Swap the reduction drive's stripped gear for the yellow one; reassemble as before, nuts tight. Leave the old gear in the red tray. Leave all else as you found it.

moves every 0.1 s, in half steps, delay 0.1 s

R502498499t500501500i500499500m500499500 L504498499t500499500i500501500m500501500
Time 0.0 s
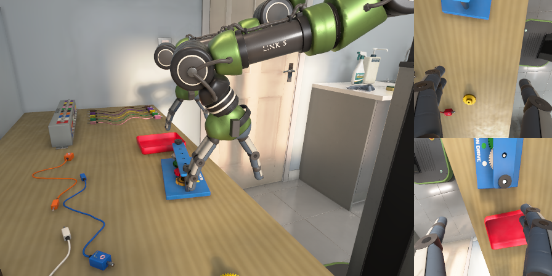C520 R489563465500600500403500475126t500425646i512574647m488574647e553477467 L513563370500600500597500525126t500575645i512426647m488426647e576473366

R498498499499494504500t500509500i500491500m500491500 L504498493500506500500t500491500i500509500m500509500
R490500499497486510500t500512500i500488500m500488500 L504498485500514500500t500488500i500512500m500512500
R493498504497466512500t500511500i500489500m500489500 L505498468499534502500t500489500i500511500m500511500
R502494509497444510500t500510499i500490499m500490499 L504498449499556502500t500489500i500511500m500511500
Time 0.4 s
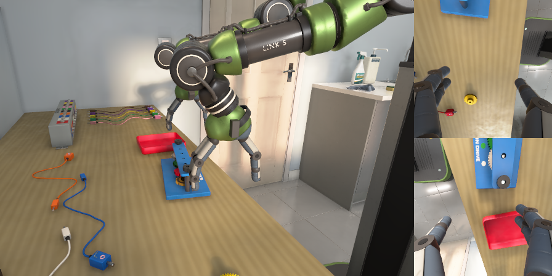C520 R487563465498600499404497471111t500435646i512563647m488563647e553477467 L513563369500600500598500521112t500565646i512436647m488436647e576473365

R517484520499420502500t500511500i500489500m500489500 L500498427499580502500t500489500i500511500m500511500
R531476528503400497500t500511500i500489500m500489500 L495498411499600502500t500489500i500511500m500511500
R539470530506388493500t500512500i500488500m500488500 L491496402499612502500t500489500i500511500m500511500
R541468524506382495500t500511500i500489500m500489500 L492494400499618502500t500489500i500511500m500511500
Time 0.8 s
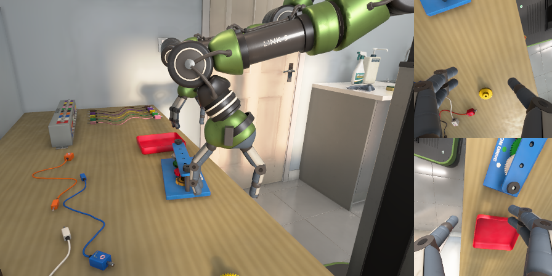C520 R490560469497600497430496428083t500449646i512549647m488549647e564484467 L512563356498600501596502472084t500551646i512450647m488450647e576473363

R538466513502380499500t500511500i500489500m500489500 L499488402499622502500t500489500i500511500m500511500
R535464500502380501500t500511500i500488500m500488500 L514480410499622502500t500489500i500511500m500511500
R534464489500380500500t500512500i500488500m500488500 L534472420499622502500t500489500i500512500m500512500
R535464479500380500500t500512500i500488500m500488500 L554462430499622502500t500488500i500512500m500512500
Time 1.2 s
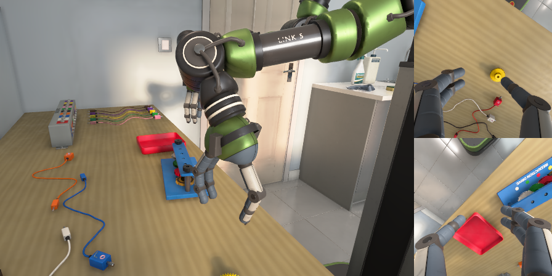C520 R495556470499600497480497402059t500461646i512537647m488537647e575490467 L512561344498600503565503424061t500539646i512462647m488462647e582478361

R536466469500378500500t500512500i500488500m500488500 L569456443499622502500t500488500i500512500m500512500
R539466459500378500500t500508498i500494499m500494499 L577452456499622502500t500493498i500505499m500505499
R538468449498378499500t500524491i500481494m500481494 L580450469500622500500t500477492i500518495m500518495
R536470440498380499500t500507498i500494499m500494499 L582450482500622500500t500494499i500505499m500505499
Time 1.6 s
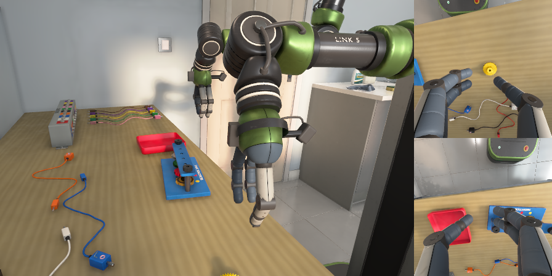C520 R500551465502600497544496410034t500475645i512525646m488525646e590495468 L521555335500600505505505400036t500527645i512473646m488473646e604490361

R534476435498386499500t500518494i500485496m500485496 L578454491498616499500t500481494i500516496m500516496
R532480434498394499500t500490505i500507503m500507503 L569460499500606500500t500509503i500495502m500495502
R527484443498414499500 L555470504499588502500t500509503
R521488456500436500500 L540478505500564500500
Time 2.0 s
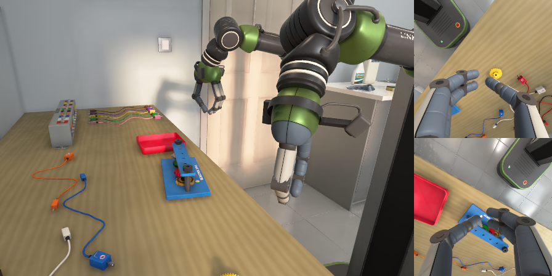C520 R506547454505600498590495456021t500481644i512520646m488520646e602497470 L534548334503600505442506419022t500520644i512480645m488480645e627496363

R514494473500460500500i500504501m500504501 L526486505500542500500
Rt500498500
hold
hold
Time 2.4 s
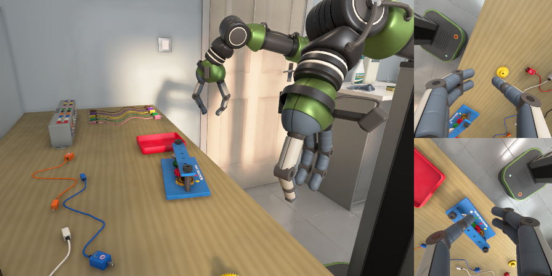C520 R507546451505600499596495473030t500476646i512523647m488523647e604497470 L537546334504600504428506430031t500524645i512477646m488477646e631497363

hold
R504498501
hold
hold
hold
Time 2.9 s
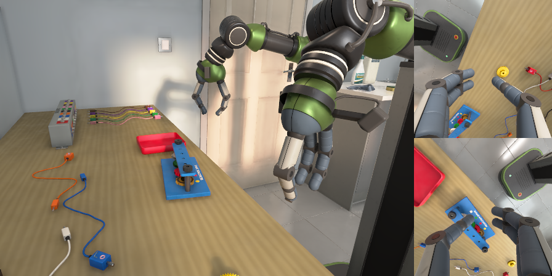C520 R507546451505600499596495473031t500476646i512523647m488523647e604497470 L537546334504600504428506430031t500524645i512477646m488477646e631497363

R504498501 L504498501
hold
hold
R504498501
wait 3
B501498501
B504491502
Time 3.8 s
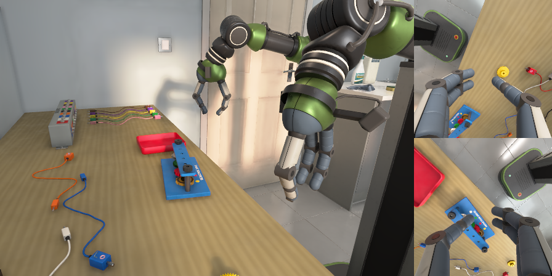C520 R508546451505600499596495473031t500475646i512523647m488523647e605497470 L537546334504600504428506430031t500524645i512477646m488477646e632497364

B508482504
B513473506
B517465508
B521458509
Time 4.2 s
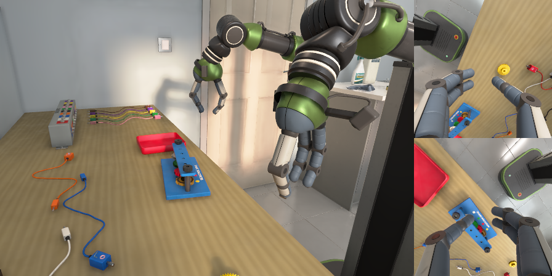C520 R504545454505600499596495474031t500476646i512523647m488523647e600497475 L534546338504600505429506430031t500524645i512477646m488477646e628497369

B524451511
B527446512
B529441513
B530438514
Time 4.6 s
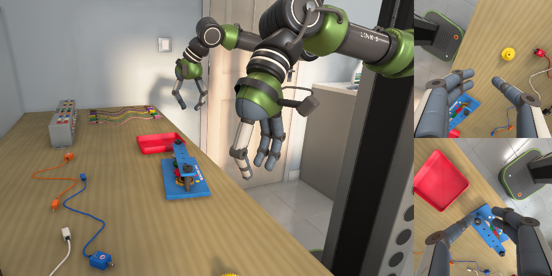C520 R485546469505600499597495477031t500476646i512523647m488523647e579497495 L520546354504600504432506427031t500524645i512477646m488477646e611497390

B531436515
B531436515
B531436514
B531438514
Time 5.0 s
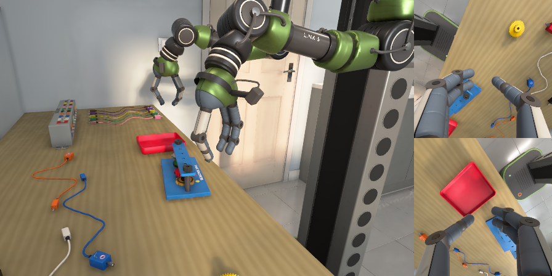C520 R467546483505600499598495481031t500476646i512523647m488523647e562497510 L506546369504600504434506425031t500524645i512477646m488477646e598497406

B529441513
B527446512
B524451511
B521457510
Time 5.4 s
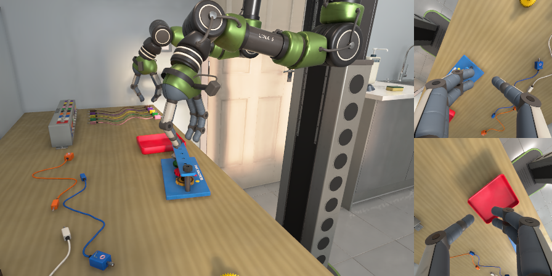C520 R446546497505600499599495485031t500475646i512523647m488523647e541497527 L489546385504600504437506422031t500524645i512477646m488477646e580497425

B517464508
B513473506
B509482504
B504491503
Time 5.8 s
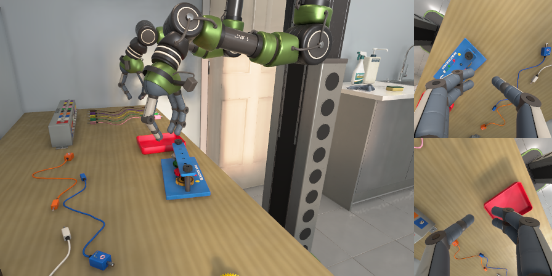C520 R433546505505600499599495487031t500475646i512523647m488523647e527497538 L479546394504600504439506421031t500524645i512477646m488477646e569497436

hold
hold
hold
hold
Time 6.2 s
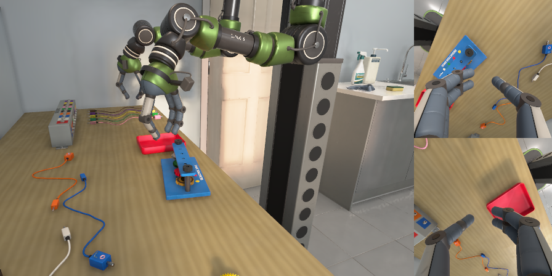C520 R432546506505600500599495488031t500475646i512523647m488523647e525497539 L478546395503600505440506420031t500524645i512477646m488477646e568497438

hold
hold
hold
hold
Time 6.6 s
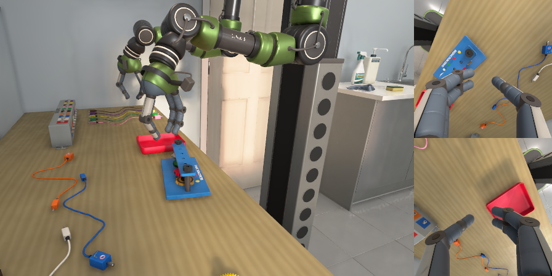C520 R431546506505600500599495487031t500475646i512523647m488523647e525497539 L478546395503600505440506420031t500524645i512477646m488477646e567497438

hold
R514502489500504500500 L506504501500502500500
R525508474500510500500 L510510502500506500500
R546518449500520500500 L511516505500508500500
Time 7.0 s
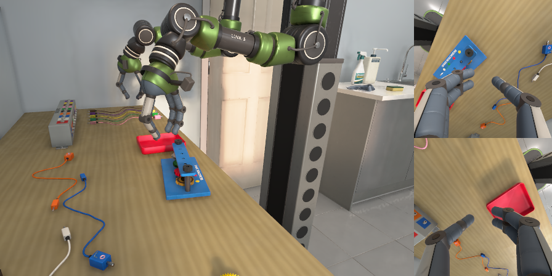C520 R432546505505600500599495487031t500475646i512523647m488523647e525497539 L478546395503600505440506421031t500524645i512477646m488477646e567497438

R565526427500528500500 L515518507500510500500
R582532408500536500500 L520526509500512500500
R592536397499540502500 L526534510499516502500
R598538393499542502500 L530542512499520502500
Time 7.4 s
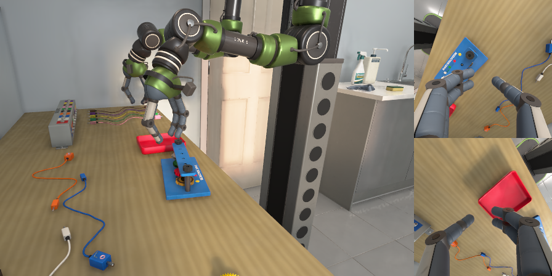C520 R440550496505600499597495475031t500475646i512523647m488523647e527497539 L480549396504600504436506424031t500524645i512477646m488477646e570497439

R599538391499542502500 L532544512499522502500
R599538391498544499500 L530544512500522500500
R597538391498544499500 L532546512500522500500
R598538389498544499500 L530546512500522500500
